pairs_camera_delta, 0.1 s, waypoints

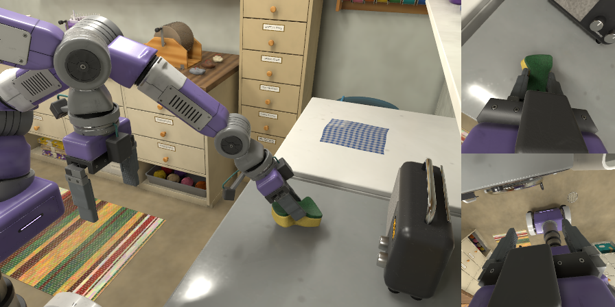R -196 67 591, 0 87 50, -40 46 -80, 94. L 143 117 792, 62 68 39, 5 46 -89, 39. Camera 553, 0 -87 -50

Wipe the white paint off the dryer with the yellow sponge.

R: position x=+0 y=+0 z=+0 | L: position x=+39 y=-30 z=+51 rotation rx=+0.2 ry=-19.1 rz=-11.8 grip=-1
